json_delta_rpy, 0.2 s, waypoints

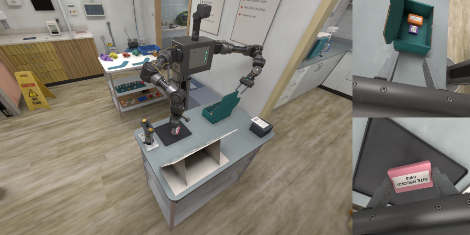R 503 -468 879, 0 0 -100, 67 -74 0, 74. L 501 182 1013, 1 -74 -67, -100 -2 0, 48. Base. Camera 1120 -905 1659, -61 43 -66, 54 84 4

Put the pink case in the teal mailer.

{"right": {"position": {"x": 0.5, "y": 0.4, "z": 3.2}, "rotation": {"roll": 0.0, "pitch": 0.1, "yaw": 0.0}, "grip": 0.62}, "left": {"position": {"x": 0.3, "y": -0.3, "z": 0.0}}}
